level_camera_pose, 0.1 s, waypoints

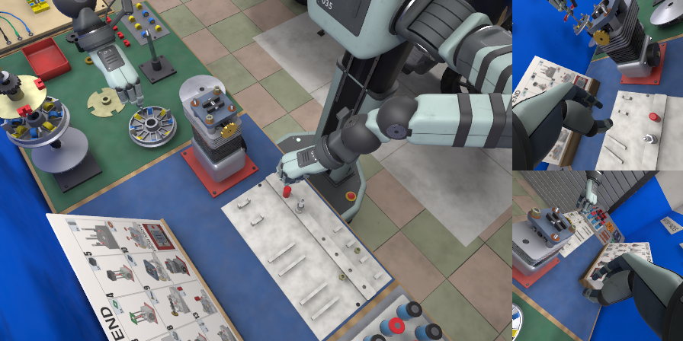R -225 585 488, 0 100 1, 60 1 -80, 11, tips 13 23 104, 13 56 106, 5 37 63, -8 34 56. L 105 687 364, -1 100 0, 100 1 7, 14, tips 13 -21 104, 13 -58 105, 5 -37 62, -9 -34 55. Base. Camera 880, 3 88 48, 100 -4 0
R444646372500600501560501420011t500500500i500500500m500500500r500500500 L526672341499600500600501507014t500500500i500500500m500500500r500500500 B500500500

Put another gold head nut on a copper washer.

R444646372500600501559501419011i500501500 L546685330500600500586500552014i500501499m500500499 B500500501
